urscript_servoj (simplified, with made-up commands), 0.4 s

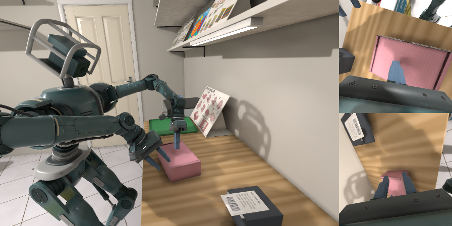R joints 121 56 -124 125 -108 49 -33, 475 -180 140, 53 24 -82, -78 -26 -57, 36. L joints 105 22 -114 84 -55 53 74, 510 4 105, -1 -46 -89, -44 80 -41, 0. Torso joints 325. Base. Camera 591 -708 500, -14 94 -30, 99 14 -5
right: servoj([2.1077, 0.9838, -2.1571, 2.1849, -1.8923, 0.8636, -0.5799])
right: rq_move(171)
left: servoj([1.8277, 0.3897, -1.9837, 1.4651, -0.9581, 0.9232, 1.2860])
left: rq_move(255)
set_torso([0.325])
set_base([0.000, 0.000, 0.0000])

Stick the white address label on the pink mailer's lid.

right: servoj([1.9785, 1.1096, -2.1226, 1.9543, -1.9854, 0.6887, -0.7844])
left: servoj([1.8010, 0.4137, -2.0226, 1.5558, -1.0138, 0.8271, 1.3310])
